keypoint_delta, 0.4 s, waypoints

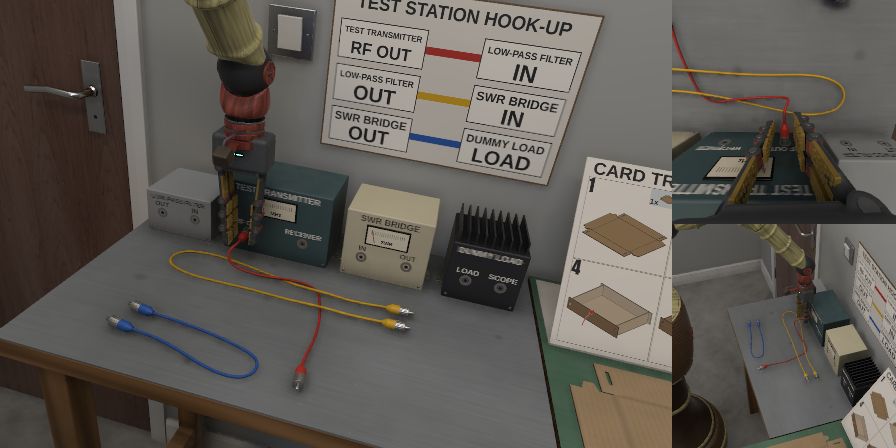R -117 435 770, 0 100 0, -98 0 19, 29. Camera 495, 5 46 88, 99 -11 0

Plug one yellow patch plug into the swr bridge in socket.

R502481497500501500500501500
